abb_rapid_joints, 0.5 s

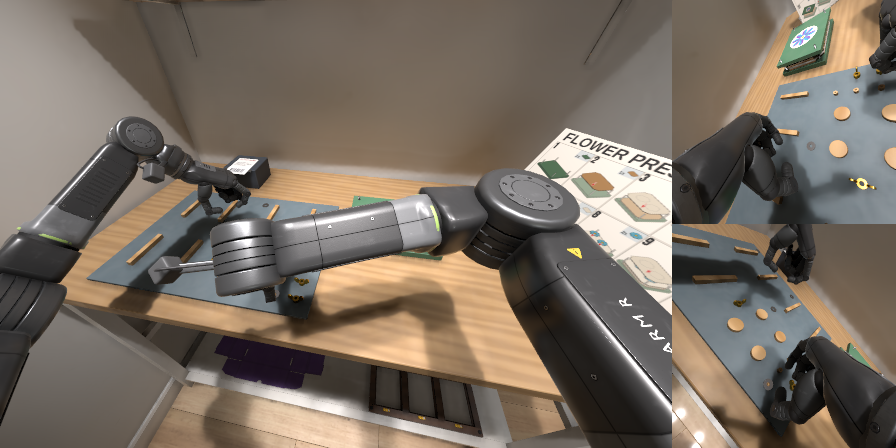R joints 109 0 -90 104 60 -91 95, 444 128 58, 2 0 -100, 99 17 2, 17, tips 16 24 107, 17 69 108, 6 44 75, -10 41 66, -21 39 59. L joints 88 41 -49 66 91 -85 -40, 635 272 88, 1 -2 -100, -50 86 -2, 17, tips 17 -25 106, 17 -70 108, 6 -43 74, -10 -40 66, -21 -39 60. Torso joints 166. Base. Head 0 30. Camera 181 4 434, 76 0 -65, 0 -100 0
T_ROB_R: MoveAbsJ [109.2,0.4,-90.4,104.1,60.0,-90.6,94.5], vmax, fine, tool0;
T_ROB_R: g_MoveTo 17.2;
T_ROB_R: Set_thumb [16.4,24.1,106.8];
T_ROB_R: Set_index [16.9,69.1,107.9];
T_ROB_R: Set_middle [6.1,43.6,74.9];
T_ROB_R: Set_ring [-9.7,40.5,65.7];
T_ROB_R: Set_little [-21.4,38.8,59.4];
T_ROB_L: MoveAbsJ [87.5,41.1,-49.0,65.5,91.3,-85.0,-39.8], vmax, fine, tool0;
T_ROB_L: g_MoveTo 17.1;
T_ROB_L: Set_thumb [16.9,-24.5,106.3];
T_ROB_L: Set_index [17.1,-69.7,107.6];
T_ROB_L: Set_middle [6.1,-43.5,74.5];
T_ROB_L: Set_ring [-10.0,-40.2,66.2];
T_ROB_L: Set_little [-21.4,-38.9,59.8];
Set_torso [166.2];
Set_base [0.0,0.0,0.0];
Set_head [0.1,29.6];

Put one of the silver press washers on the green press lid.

T_ROB_R: MoveAbsJ [106.8,-0.3,-92.5,104.0,57.2,-89.5,95.9], vmax, fine, tool0;
T_ROB_R: g_MoveTo 17.1;
T_ROB_R: Set_thumb [16.5,24.3,106.8];
T_ROB_R: Set_index [16.8,69.1,107.9];
T_ROB_R: Set_middle [6.1,44.3,74.4];
T_ROB_R: Set_ring [-9.8,40.5,65.8];
T_ROB_R: Set_little [-21.2,38.8,59.5];
T_ROB_L: MoveAbsJ [87.5,41.1,-48.9,64.8,91.7,-85.4,-40.9], vmax, fine, tool0;
T_ROB_L: g_MoveTo 17.2;
T_ROB_L: Set_thumb [16.9,-24.4,106.3];
T_ROB_L: Set_index [17.1,-69.9,107.6];
T_ROB_L: Set_middle [6.1,-43.5,74.6];
T_ROB_L: Set_ring [-9.9,-40.2,66.6];
T_ROB_L: Set_little [-21.3,-38.9,60.2];
Set_base [0.0,0.1,0.0];
